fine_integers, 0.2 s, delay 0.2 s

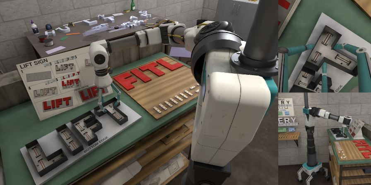R 473 -310 900, -2 1 -100, -84 54 2, 57, tips 0 -39 199, 29 16 199, -28 16 199. Base. Camera 98 352 1549, 23 -76 -60, -96 -27 -3
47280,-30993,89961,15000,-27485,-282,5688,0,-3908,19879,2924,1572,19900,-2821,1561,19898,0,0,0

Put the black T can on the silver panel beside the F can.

47304,-30980,89899,14996,-27494,-287,6477,0,-4357,19890,3240,1769,19963,-3235,1820,19930,15,-4,0
